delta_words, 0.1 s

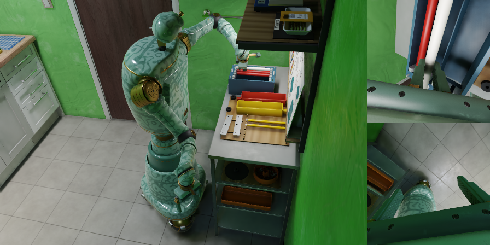R -97 1258 899, 0 100 0, -76 0 -65, 110. L 271 1099 1750, 15 85 50, -23 52 -82, 17. Base. Camera 1255, -6 65 76, 100 10 0

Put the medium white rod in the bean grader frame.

R right 0 L down 9 close 10 B500500500
